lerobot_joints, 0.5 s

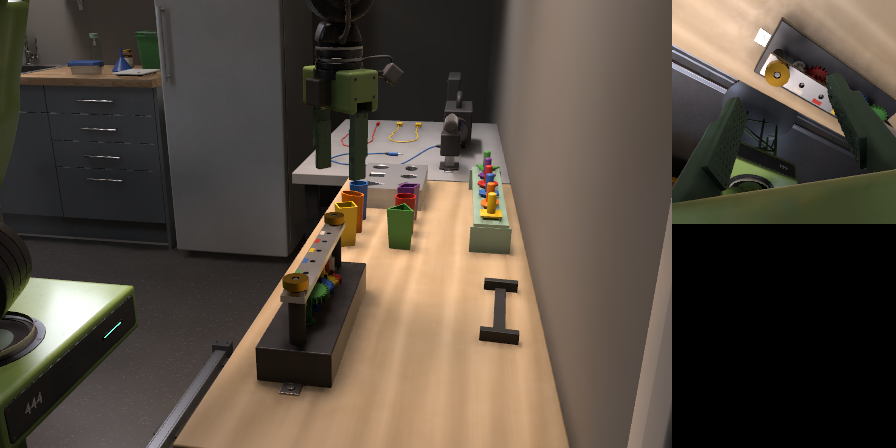R joints -19 10 126 0 44 152, 554 166 196, 1 0 -100, 73 -68 0, 70. Torso joints 544. Base. Camera 718 -699 426, -18 93 -33, 98 19 0
{"j1.pos": -18.7, "j2.pos": 10.1, "j3.pos": 125.8, "j4.pos": -0.2, "j5.pos": 43.9, "j6.pos": 151.9, "grip.pos": 67, "t1.pos": 544.0, "forward.pos": 0.0, "left.pos": 0.0, "turn_left.pos": 0.0}

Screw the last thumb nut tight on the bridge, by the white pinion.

{"j1.pos": -18.1, "j2.pos": 9.2, "j3.pos": 123.4, "j4.pos": -0.2, "j5.pos": 47.1, "j6.pos": 151.3, "grip.pos": 77, "t1.pos": 543.9, "forward.pos": 0.0, "left.pos": 0.2, "turn_left.pos": 0.0}
